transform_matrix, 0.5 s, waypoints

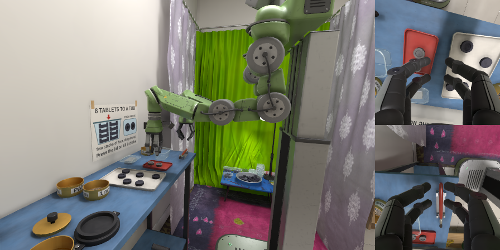R 459 -161 96, 0 0 -100, -100 -7 0, 22, tips 18 -19 147, 18 19 147, -18 19 147, -18 -19 147. L 513 171 94, 0 -1 -100, -17 99 -1, 25, tips 18 21 146, 18 -20 147, -18 -20 147, -18 20 147. Base. Camera 160 890 338, 26 -95 -15, -96 -27 3
right matrix: 0.069 -0.998 -0.001 0.459 -0.998 -0.069 -0.002 -0.161 0.002 0.001 -1.000 0.096; gripper: 0.022; thumb: 0.018 -0.019 0.147; index: 0.018 0.019 0.147; middle: -0.018 0.019 0.147; ring: -0.018 -0.019 0.147
left matrix: -0.986 -0.168 0.003 0.513 -0.168 0.986 -0.007 0.171 -0.002 -0.007 -1.000 0.094; gripper: 0.025; thumb: 0.018 0.021 0.146; index: 0.018 -0.020 0.147; middle: -0.018 -0.020 0.147; ring: -0.018 0.020 0.147
base: 0.000 0.000 0.000

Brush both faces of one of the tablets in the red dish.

right matrix: 0.069 -0.998 -0.003 0.461 -0.998 -0.069 -0.002 -0.161 0.002 0.003 -1.000 0.095; index: 0.018 0.020 0.147; middle: -0.018 0.020 0.147; ring: -0.018 -0.020 0.147
left matrix: -0.986 -0.168 0.002 0.514 -0.168 0.986 -0.007 0.171 -0.001 -0.007 -1.000 0.093; index: 0.018 -0.021 0.147; middle: -0.018 -0.021 0.147; ring: -0.018 0.021 0.147
base: 0.001 -0.003 -0.004
